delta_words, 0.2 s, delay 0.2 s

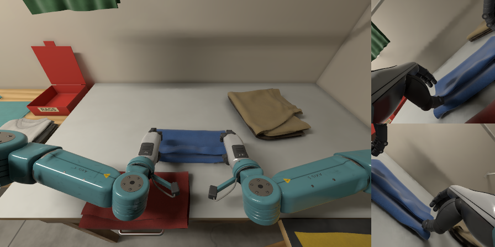R 130 413 296, 0 83 55, 0 -55 83, 38, tips 15 20 124, 21 75 125, 4 72 125. L -93 413 303, 0 83 55, 0 55 -83, 38, tips 15 -20 124, 21 -72 125, 4 -74 125. Base. Head 0 45. Camera 1300, 0 71 71, 100 0 0

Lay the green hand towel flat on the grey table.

R up 2 tipnear 11 open 4t500499500i500501500m500505500 L up 2 tipnear 10 open 5t500502500i500497501m500497499 E500499
